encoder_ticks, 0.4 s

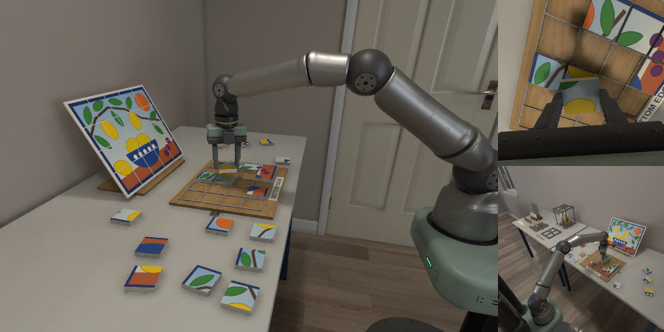R joints -13 50 -30 61 23 74 50, 697 -19 70, 0 0 -100, -90 -44 0, 53. Torso joints 405. Base. Camera 445 789 415, 20 -90 -38, -97 -23 2
1900,2613,1710,2745,2310,2895,2616,53,405,0,0,2048

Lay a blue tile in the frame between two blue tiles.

1831,2645,1667,2735,2355,2892,2931,40,405,0,0,2048
